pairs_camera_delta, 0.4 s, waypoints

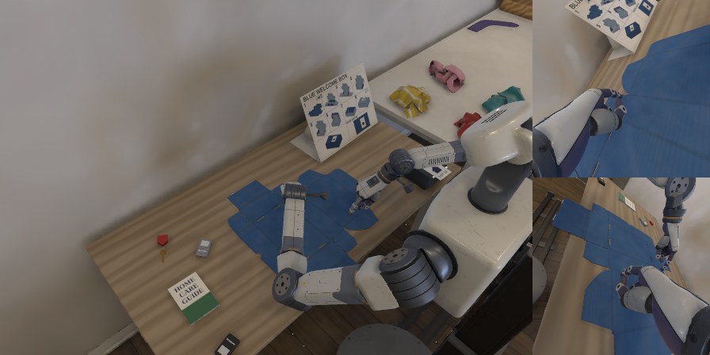R 369 109 1449, 0 68 73, -96 19 -18, 0, tips 32 78 94, 29 110 121, 5 40 64, -10 37 59, -22 37 54. L 109 100 1466, -1 64 77, -2 77 -64, 0, tips 32 -78 95, 29 -110 121, 5 -40 64, -10 -38 59, -22 -37 54. Base. Camera 1169, 1 -70 -72

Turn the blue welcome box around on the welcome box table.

R: position x=+7 y=+51 z=-16 rotation rx=+0.0 ry=-3.0 rz=-5.5 thumb thumb_x=+0 thumb_y=+0 thumb_z=+0 index index_x=+0 index_y=+0 index_z=+0 middle middle_x=+0 middle_y=+0 middle_z=+0 ring ring_x=+0 ring_y=+0 ring_z=+0 little little_x=+0 little_y=+1 little_z=+0 | L: position x=+1 y=-32 z=+63 rotation rx=+2.0 ry=-5.1 rz=-5.1 thumb thumb_x=+0 thumb_y=+0 thumb_z=+0 index index_x=+0 index_y=+0 index_z=+0 middle middle_x=+0 middle_y=+0 middle_z=+0 ring ring_x=+0 ring_y=+0 ring_z=+1 little little_x=+0 little_y=+0 little_z=+0 | base forward=+0 left=+0 turn_left=+0.0
